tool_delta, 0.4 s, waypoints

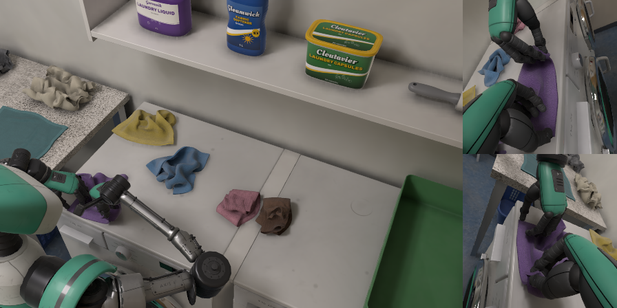R -377 1160 860, 0 100 0, -63 0 78, 0, tips 17 37 125, 21 51 126, 5 51 124, -12 43 120, -27 49 110. L -491 1192 912, 3 100 0, -100 3 -7, 27, tips 15 -26 125, 22 -68 125, 4 -68 126, -12 -68 122, -28 -71 109. Base. Camera 2066, 0 72 69, 100 0 0

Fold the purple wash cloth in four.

R500500500500500500500t504539479i497477489m500491495r500499499l500500500 L499500505500500500499t500500500i500500500m500500500r500500500 B500500500
